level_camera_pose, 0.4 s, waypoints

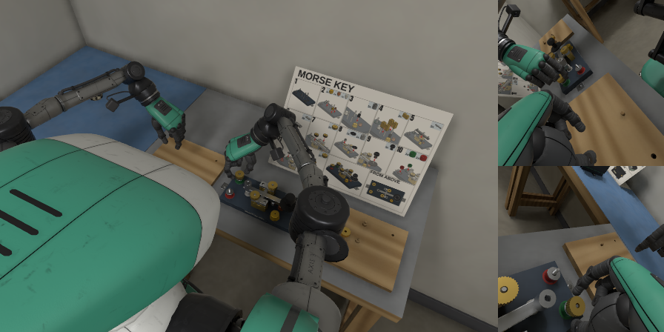R -22 797 642, 0 100 0, -100 0 -8, 16, tips 7 26 124, 23 68 126, 7 45 69, -10 42 61, -22 41 56. L -223 756 721, -1 100 0, -87 0 50, 15, tips 15 -25 124, 15 -68 126, 6 -43 74, -10 -40 66, -21 -39 59. Base. Camera 849, 0 77 64, 100 -1 0
R495699411500600500400500492016t500500500i500500500m500500500r500500500l500500500 L444689430499600500413500550015t500500500i500500500m500500500r500500500l500500500 B500500500

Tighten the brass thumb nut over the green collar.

R494699410500600500400500493000t498515499i504485498l501500499 L444689430500600500413500549015i501501500m500500499r500500499
